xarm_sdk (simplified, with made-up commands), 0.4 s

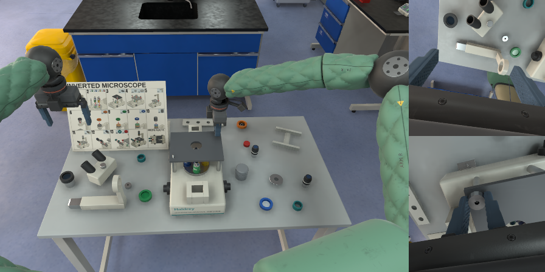R 781 97 172, 0 0 -100, -100 -1 0, 23. L 669 585 338, 0 0 -100, 0 -100 0, 110. Camera -24 206 950, 71 -5 -71, -6 -100 2
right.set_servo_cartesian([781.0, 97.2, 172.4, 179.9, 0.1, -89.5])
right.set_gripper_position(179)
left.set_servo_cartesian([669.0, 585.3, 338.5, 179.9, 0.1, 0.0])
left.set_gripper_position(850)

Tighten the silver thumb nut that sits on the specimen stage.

right.set_servo_cartesian([781.4, 98.1, 171.4, 179.9, -0.4, -106.3])
right.set_gripper_position(257)
left.set_servo_cartesian([669.4, 585.6, 338.2, 180.0, 0.0, 0.0])
